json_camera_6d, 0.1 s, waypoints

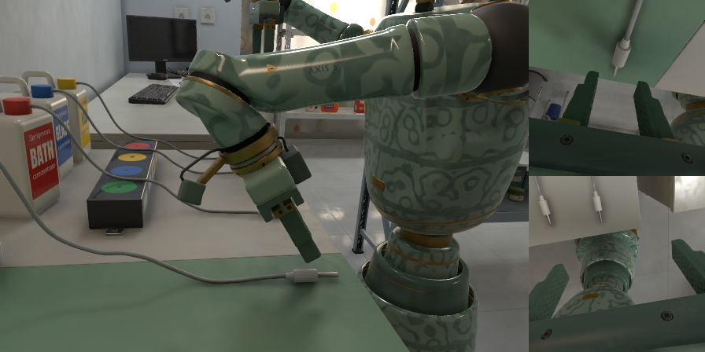R -6 -284 988, -5 94 32, -23 -33 92, 110. L 50 80 512, 47 81 35, -12 -33 94, 39. Camera 296, 5 -94 -32
{"right": {"position": [-0.006, -0.284, 0.988], "rotation": [-0.972, 0.027, -0.234, -0.230, -0.327, 0.917], "gripper": 0.110}, "left": {"position": [0.050, 0.080, 0.512], "rotation": [-0.875, 0.481, 0.055, -0.123, -0.330, 0.936], "gripper": 0.039}}

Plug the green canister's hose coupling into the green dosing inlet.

{"right": {"position": [-0.006, -0.284, 0.988], "rotation": [-0.972, 0.027, -0.234, -0.230, -0.327, 0.917], "gripper": 0.110}, "left": {"position": [0.046, 0.111, 0.523], "rotation": [-0.879, 0.474, 0.056, -0.119, -0.331, 0.936], "gripper": 0.039}}
